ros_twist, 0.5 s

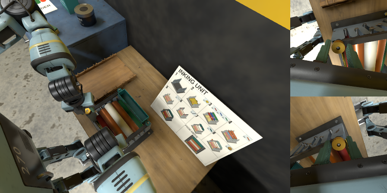R 309 -175 146, 0 0 -100, -98 20 0, 38. L 310 48 147, 0 1 -100, 91 -43 0, 38. Base. Camera 355 -276 744, 31 32 -89, 77 -64 4

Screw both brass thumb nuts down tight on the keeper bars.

right_twist: {linear: {x: 0.000, y: 0.000, z: 0.001}, angular: {x: 0.00, y: 0.00, z: 2.09}}
right_gripper: {position: 0.038}
left_twist: {linear: {x: 0.001, y: 0.001, z: 0.000}, angular: {x: -0.01, y: -0.02, z: 2.09}}
left_gripper: {position: 0.038}
cmd_vel: {linear: {x: 0.000, y: 0.000}, angular: {z: 0.000}}
